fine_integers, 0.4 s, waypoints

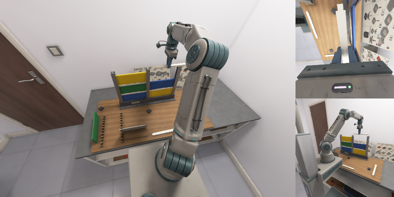R 616 -146 464, 0 0 -100, 100 -2 0, 19. Base. Head -11 49. Camera -1 135 855, 64 -13 -76, -20 -98 0
61612,-14569,46388,22465,21946,-75,1893,0,0,0,-1992,8588

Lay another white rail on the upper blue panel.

66828,-11683,45975,22108,22228,-27,15,-5,0,0,-1967,8589
